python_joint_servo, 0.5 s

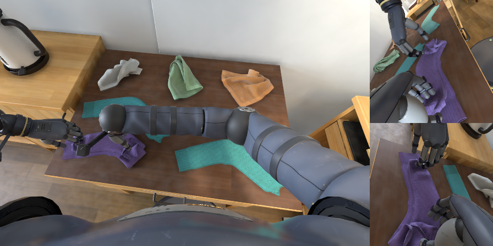R joints 50 -11 -86 83 35 -79 43, 349 218 862, -17 -19 -97, 63 73 -25, 44, tips 15 17 124, 21 76 125, 4 76 125, -13 77 121, -28 79 110. L joints -10 76 -19 93 117 -58 -94, 355 418 840, 0 -2 -100, -19 98 -2, 37, tips 15 -23 124, 21 -74 125, 4 -75 125, -13 -71 121, -28 -73 109. Torso joints 764. Base. Head 0 62. Camera 115 1 1456, 47 0 -88, 0 -100 0
right.servo_j([0.877, -0.190, -1.509, 1.455, 0.607, -1.371, 0.744])
right.gripper.move(0.044)
right.move_thumb(0.015, 0.017, 0.124)
right.move_index(0.021, 0.076, 0.125)
right.move_middle(0.004, 0.076, 0.125)
right.move_ring(-0.013, 0.077, 0.121)
right.move_little(-0.028, 0.079, 0.110)
left.servo_j([-0.167, 1.334, -0.325, 1.619, 2.044, -1.008, -1.633])
left.gripper.move(0.037)
left.move_thumb(0.015, -0.023, 0.124)
left.move_index(0.021, -0.074, 0.125)
left.move_middle(0.004, -0.075, 0.125)
left.move_ring(-0.013, -0.071, 0.121)
left.move_little(-0.028, -0.073, 0.109)
torso.move(0.764)
base.move(0.000, 0.000, 0.000)
head.move(0.000, 1.082)

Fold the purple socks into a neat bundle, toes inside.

right.servo_j([0.882, 0.055, -1.513, 1.832, 0.514, -1.393, 0.838])
right.gripper.move(0.045)
right.move_little(-0.027, 0.079, 0.110)
left.servo_j([-0.093, 1.361, -0.328, 1.708, 1.998, -1.099, -1.579])
left.gripper.move(0.040)
left.move_thumb(0.015, -0.020, 0.125)
left.move_ring(-0.013, -0.075, 0.121)
left.move_little(-0.028, -0.077, 0.109)
